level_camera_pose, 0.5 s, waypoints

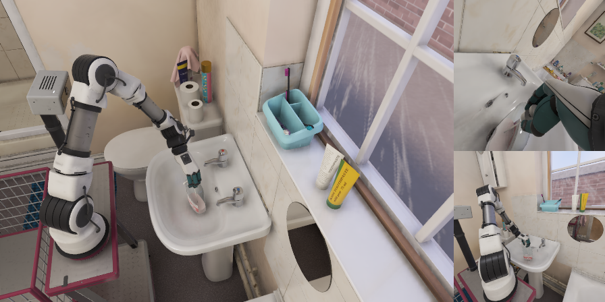R -122 1014 806, 5 99 -9, 54 -11 -84, 20, tips 15 29 124, 21 64 125, 4 65 125, -12 58 122. Camera 1858, 1 72 70, 100 -1 0
R470754451505599491554489416020t500500500i500500500m500500500r500500500

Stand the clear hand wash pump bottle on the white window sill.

R472726450508599492573489433004t502526491i499484495m500491497
